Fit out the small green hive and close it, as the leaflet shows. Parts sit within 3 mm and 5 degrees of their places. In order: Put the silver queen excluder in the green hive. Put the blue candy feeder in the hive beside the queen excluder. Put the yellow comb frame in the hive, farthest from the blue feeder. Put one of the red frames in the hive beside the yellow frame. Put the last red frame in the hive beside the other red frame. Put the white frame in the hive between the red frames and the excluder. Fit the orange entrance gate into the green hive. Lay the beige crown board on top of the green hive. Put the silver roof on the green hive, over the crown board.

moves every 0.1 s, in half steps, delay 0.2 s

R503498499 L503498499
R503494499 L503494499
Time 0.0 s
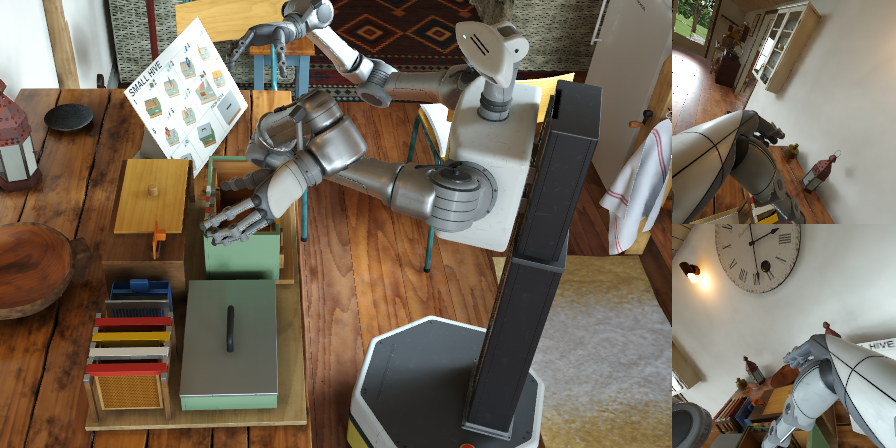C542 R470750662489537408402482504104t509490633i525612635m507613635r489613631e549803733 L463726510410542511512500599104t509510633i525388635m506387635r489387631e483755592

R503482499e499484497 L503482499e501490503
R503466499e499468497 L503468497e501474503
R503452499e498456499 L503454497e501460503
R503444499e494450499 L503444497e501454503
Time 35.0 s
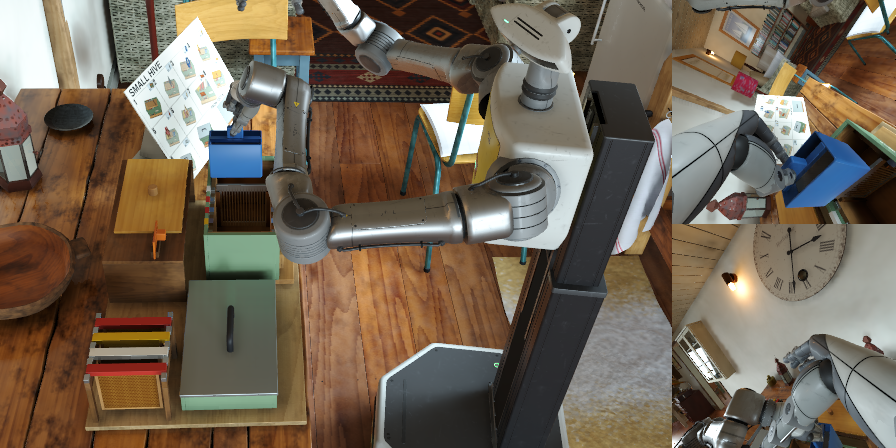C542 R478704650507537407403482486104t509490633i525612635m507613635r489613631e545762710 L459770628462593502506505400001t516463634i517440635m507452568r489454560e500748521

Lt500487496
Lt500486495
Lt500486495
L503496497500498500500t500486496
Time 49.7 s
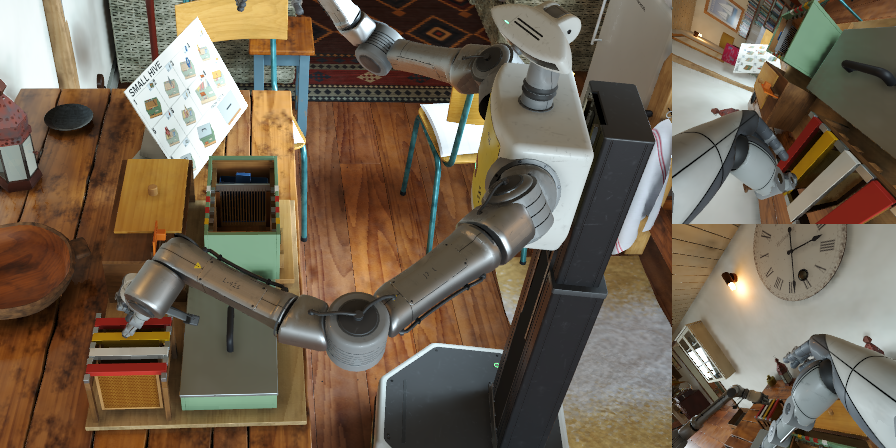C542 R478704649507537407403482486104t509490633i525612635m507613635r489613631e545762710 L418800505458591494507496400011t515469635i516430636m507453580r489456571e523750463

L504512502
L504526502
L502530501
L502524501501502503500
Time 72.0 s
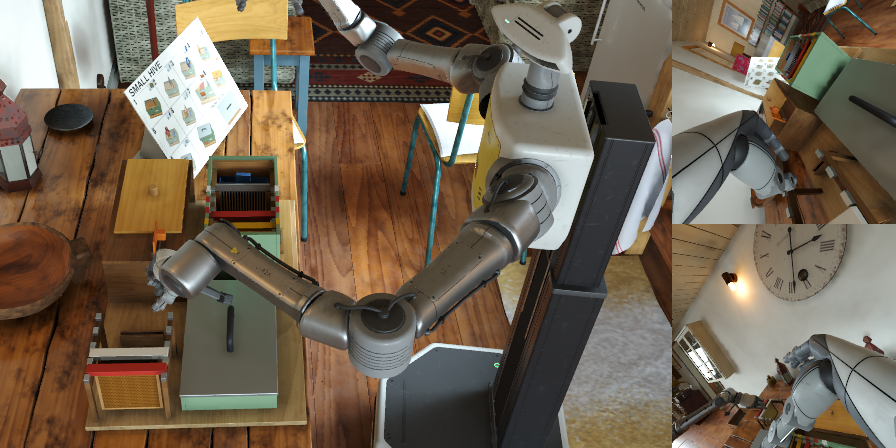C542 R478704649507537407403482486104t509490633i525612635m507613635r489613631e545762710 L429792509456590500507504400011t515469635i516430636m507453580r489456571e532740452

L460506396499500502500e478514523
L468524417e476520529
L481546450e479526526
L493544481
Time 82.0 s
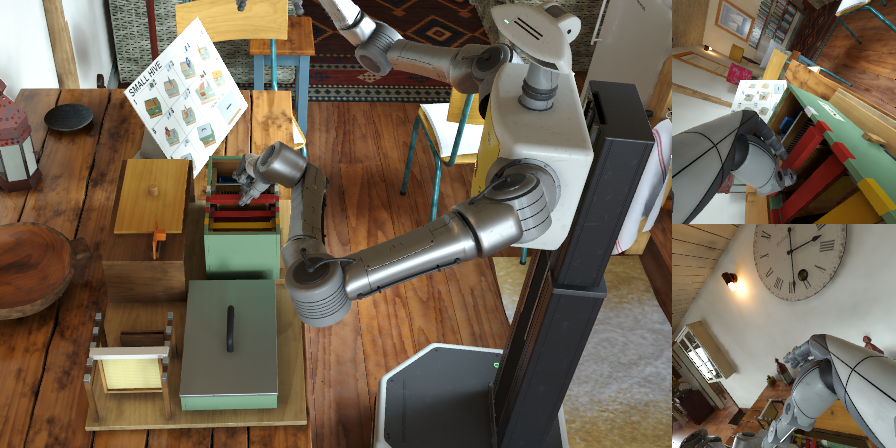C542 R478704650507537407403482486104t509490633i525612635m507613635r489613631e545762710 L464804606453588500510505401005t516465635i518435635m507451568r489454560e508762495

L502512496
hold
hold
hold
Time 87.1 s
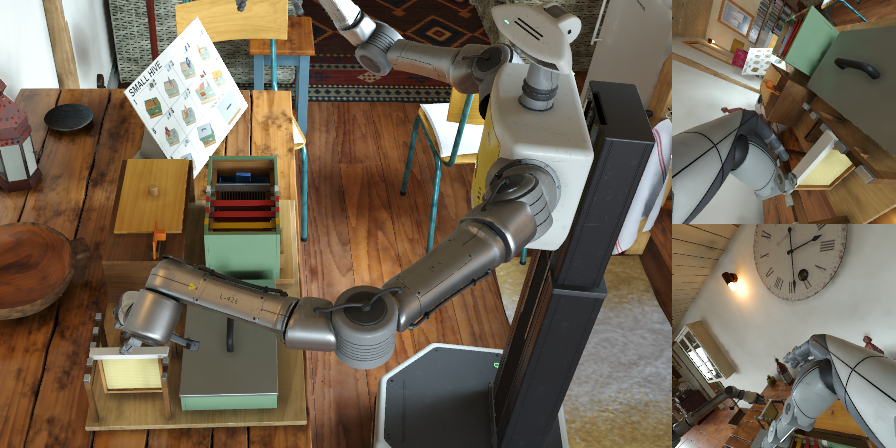C542 R478704649507537407403482486104t509490633i525612635m507613635r489613631e545762710 L419800496456590500507504400011t515468634i517431636m507453580r489457571e525742459

hold
L504500500
L504512502
L503524503
L503530503e490512513
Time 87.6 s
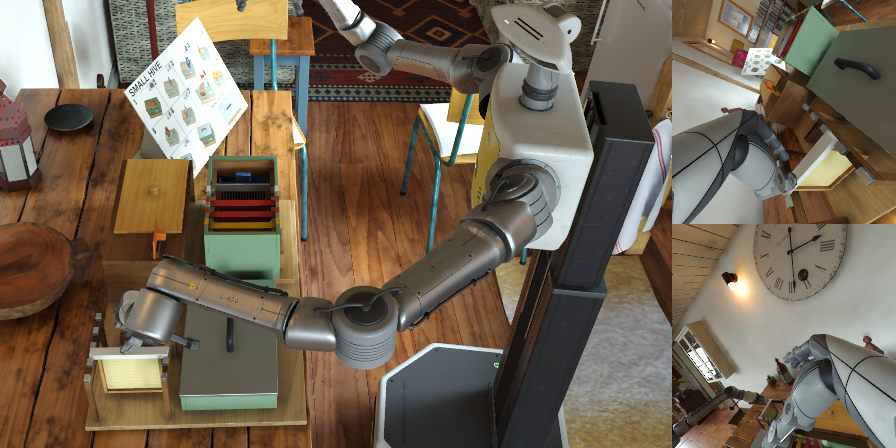C542 R478704649507537407403482486104t509490633i525612635m507613635r489613631e545762710 L419801496456590500507503400011t515468634i517431636m507453580r489457571e526743459

L502526501
L502522501
L504520502
L504512500
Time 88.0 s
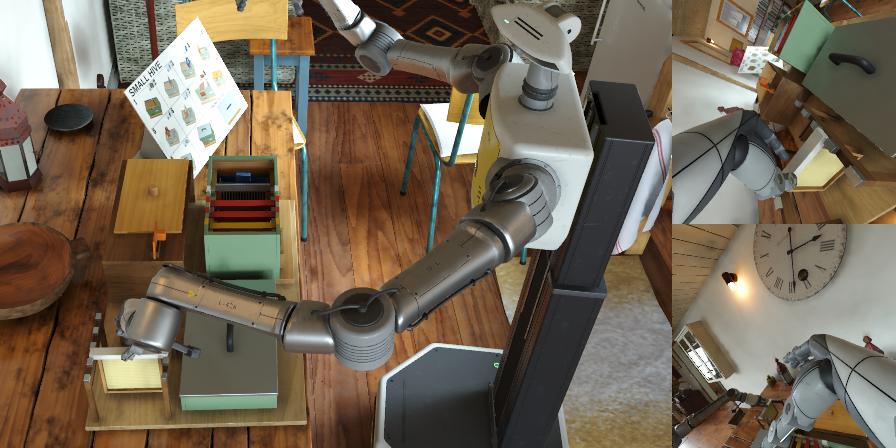C542 R478704649507537407403482486104t509490633i525612635m507613635r489613631e545762710 L419807496456590500507503400011t515468634i517431636m507453580r489457571e525745460

hold
hold
L502496501
Lt500498500i500502500
Lt501495500i500505500
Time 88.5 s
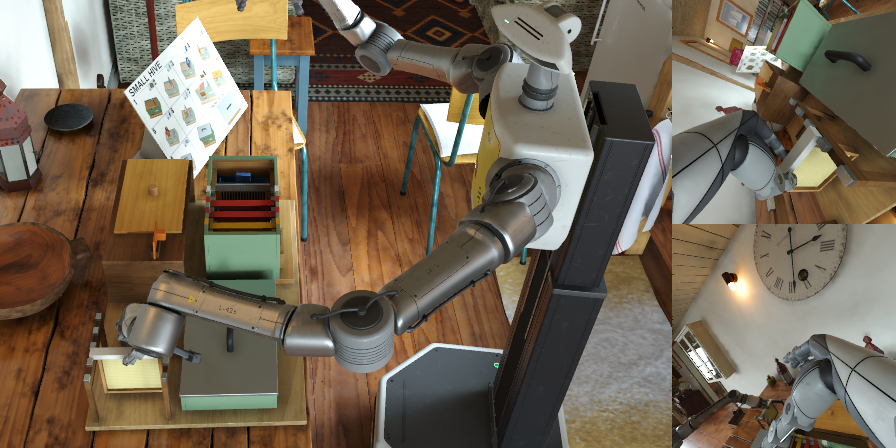C542 R478704649507537407403482486104t509490633i525612635m507613635r489613631e545762710 L419809496456590500507504400011t515468634i517431636m507453580r489457571e525746460

Li500506500
Lt500499500i500502500
Lt501488496i502513495m500500498r500500499
Lt502475491i504524490m500500496r500500497
L504494502t504466485i506532484
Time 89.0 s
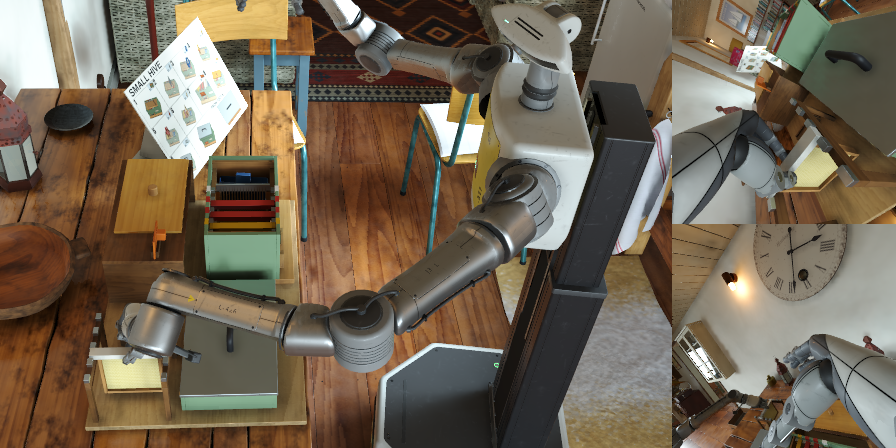C542 R478704649507537407403482486104t509490633i525612635m507613635r489613631e545762710 L419809496456590500507504400008t516467635i517433636m507453580r489457571e525746460

L504480502t504467485i506530485m500500497r500500497
L502462501t504467486i506531485m500500497r500500497
L502436501t503468486m500500497r500500497
L504416502t503468486m500500497r500499497
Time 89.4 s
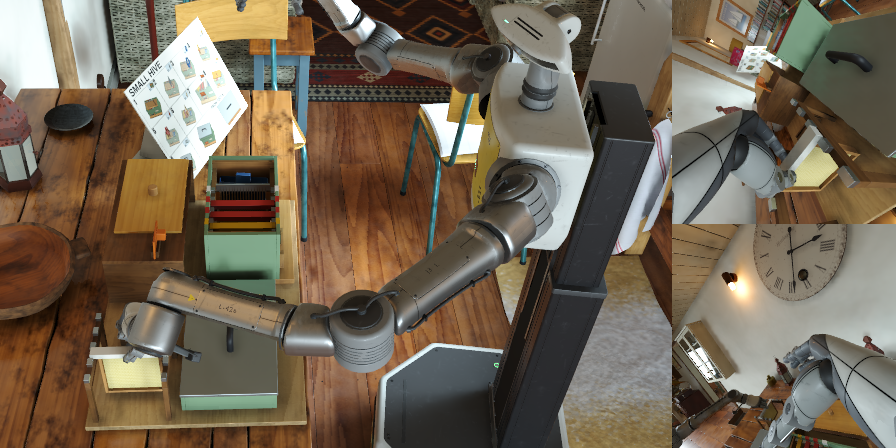C542 R478704649507537407403482486104t509490633i525612635m507613635r489613631e545762710 L419807496456590500507504400005t516464634i517435635m507453576r489457568e525744459

L504400500t504467486m500500497r500499497e496452498
L502392501t504468486m500500497r500499497e495448502
L502388501t504468486m500500497r500499497e493452506
L503390503t504468486m500500497e491454509
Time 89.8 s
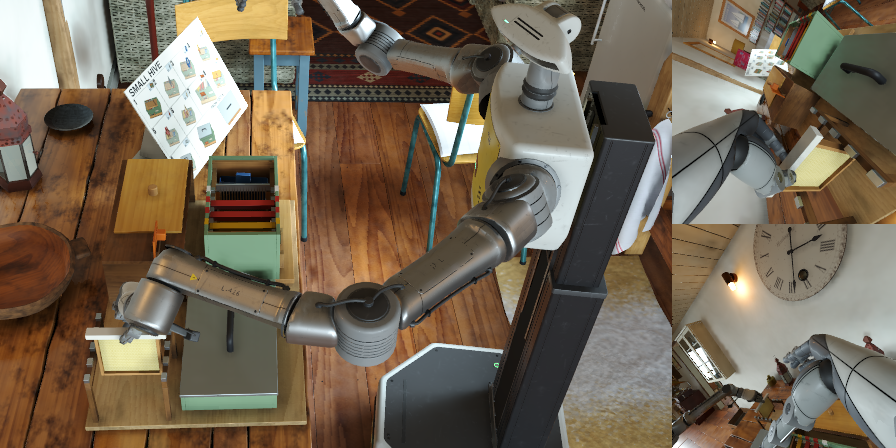C542 R478704649507537407403482485104t509490633i525612635m507613635r489613631e545762710 L419792496456590500507503400005t516465634i517435635m507453573r489456564e526738458

L507404510t504467486m500499497r500499498
L512424523t504468486r500499499
L517454541t504468486r500499499
L523482555t504468486
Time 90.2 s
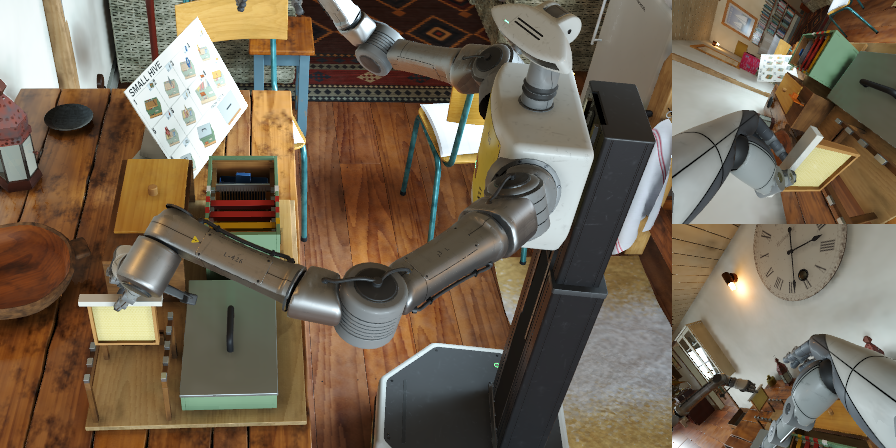C542 R478704649507537407403482486104t509490633i525612635m507613635r489613631e545762710 L420769498456590500507503400005t516465634i517435635m507452568r489454561e526726457

L531496571t504467486
L535500587t504467486e499492502
L539500597t504468486e495490506
L542498601t504468486e491490511
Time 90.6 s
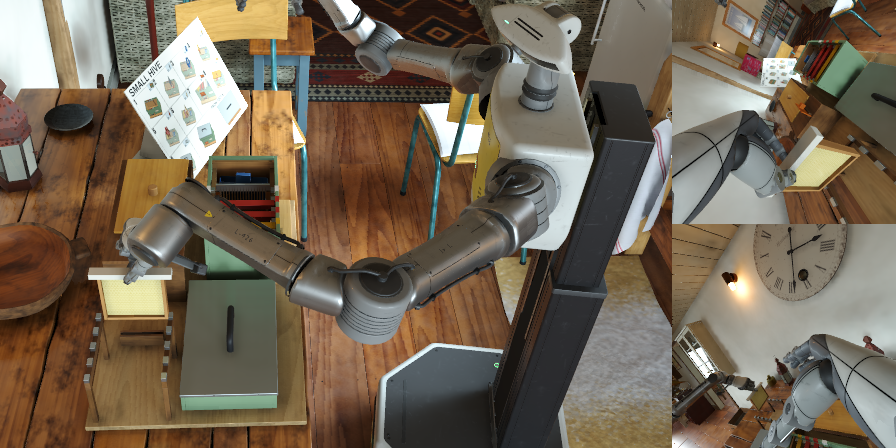C542 R478704649507537407403482485104t509490633i525612635m507613635r489613631e545762710 L424765510456590500507503400005t516465634i517435635m507451568r489454560e528724456

L543498603t504468486e486494516
L543498603t504467486
L543500603t504467486
L543500603t504467486
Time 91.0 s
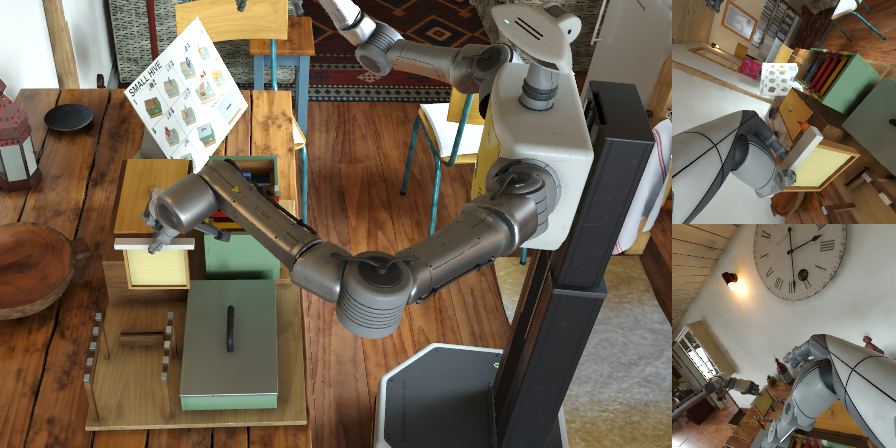C542 R478704649507537407403482485104t509490633i525612635m507613635r489613631e545762710 L432765531456590499507503400005t516465634i517435635m507451568r489454560e526721458

L541500602t504468486
L541500602t504468486e465498543
L541498602t504467486
L544498601t504467486
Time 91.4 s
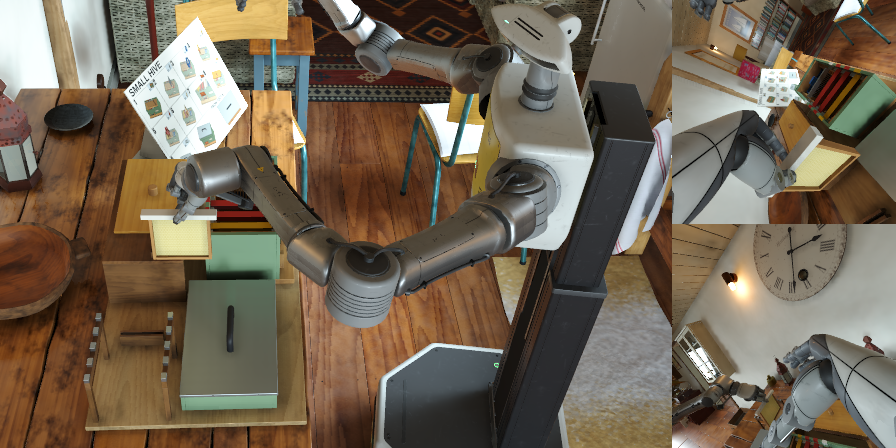C542 R478704649507537407403482485104t509490633i525612635m507613635r489613631e545762710 L439765550456590499507503400005t516465634i517435635m507451568r489454560e522721463

L544500601t504467486
L542500601t504467486
L542498601t504467486
L542500601t504467486e462504573
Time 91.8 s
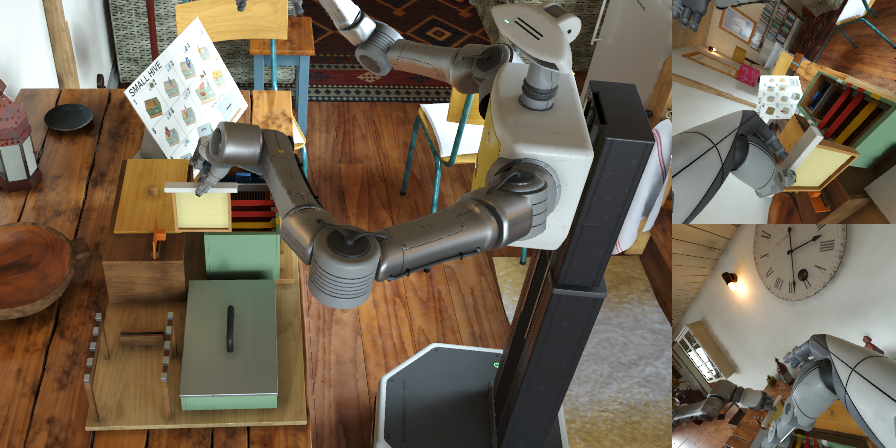C542 R478704649507537407403482486104t509490633i525612635m507613635r489613631e545762710 L448766575456590499508503400005t516465634i517435635m507451568r489454560e513722475

L542502601t504467486e464508574
L541506598t504467486e466514579
L538522590t504467486
L532538579t504467486
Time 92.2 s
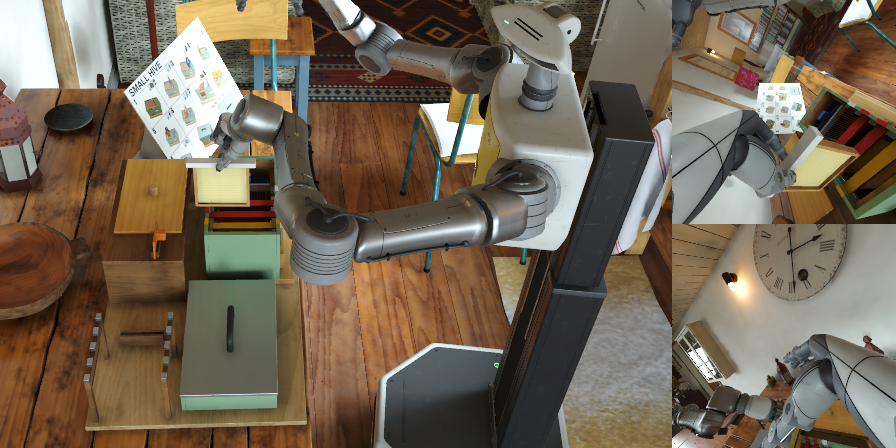C542 R478703650507537407403482486104t509490633i525612635m507613635r489613631e545762710 L456766596456590499507503400005t516465634i517435635m507451568r489454560e506724490

L527530561t504467486
L521512545t504467486
L514500526t504467486
L510496511t504467486
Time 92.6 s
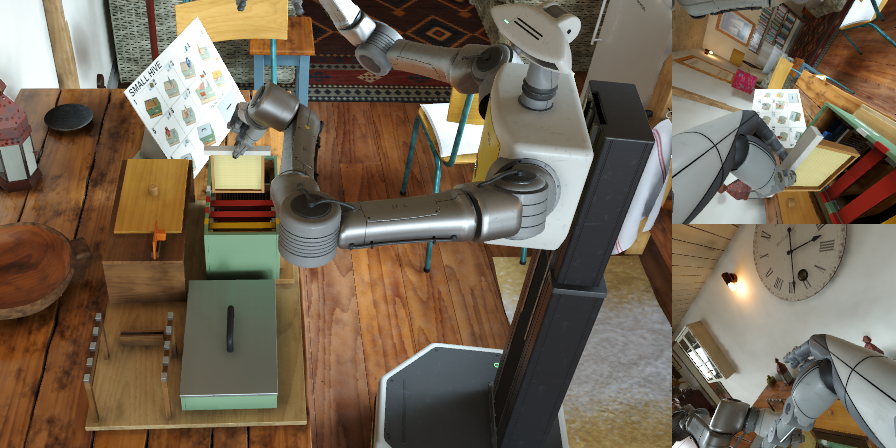C542 R478704650507537407403482486104t509490633i525612635m507613635r489613631e545762710 L462772612456590499508503400005t516465634i517435635m507451568r489454560e502729502

L505498502t504467486
Lt504467486
Lt504467486
Lt504467486
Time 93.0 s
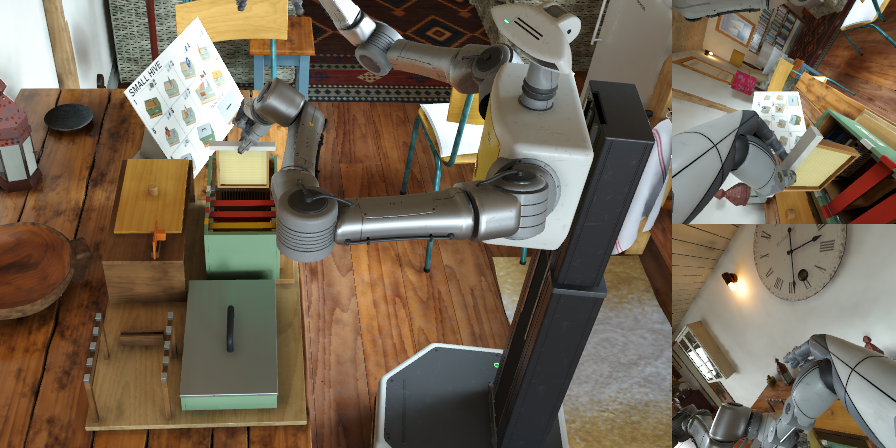C542 R478704650507537407403482486104t509490633i525612635m507613635r489613631e545762710 L463772615456590500507503400005t516465634i517435635m507451568r489454560e501730503

Lt504467486
Lt504467486
Lt504467486
Lt504467486
Lt504467486
L502498495t504467486
Lt504467486
Lt504467486
Lt504467486
